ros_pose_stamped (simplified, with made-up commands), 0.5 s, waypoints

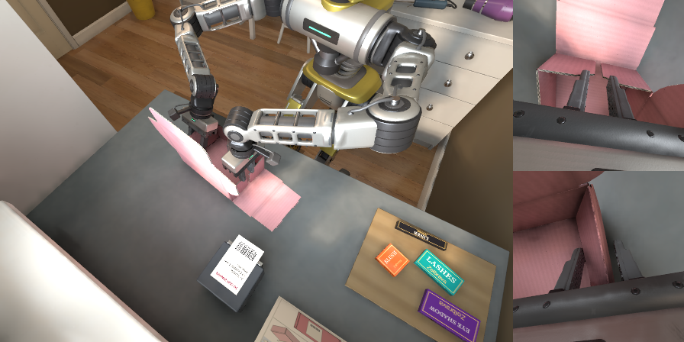R 513 -142 789, 42 2 -91, 6 -100 0, 43. L 487 72 835, 2 -1 -100, 100 6 2, 26. Base. Camera 695 360 1459, -32 -38 -87, -70 71 -5
right_pose: {position: {x: 0.5127, y: -0.1425, z: 0.7895}, orientation: {x: -0.976, y: -0.028, z: -0.218, w: 0.005}}
right_gripper: {position: 0.0427}
left_pose: {position: {x: 0.4871, y: 0.0720, z: 0.8351}, orientation: {x: 0.686, y: 0.727, z: 0.003, w: 0.008}}
left_gripper: {position: 0.0258}
base: {forward: 0.0000, left: 0.0000, turn_left: 0.000}

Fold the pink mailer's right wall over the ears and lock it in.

right_pose: {position: {x: 0.5239, y: -0.1501, z: 0.7832}, orientation: {x: -0.968, y: -0.028, z: -0.250, w: 0.005}}
right_gripper: {position: 0.0185}
left_pose: {position: {x: 0.4859, y: 0.0733, z: 0.8195}, orientation: {x: 0.688, y: 0.726, z: 0.000, w: 0.001}}
left_gripper: {position: 0.0300}
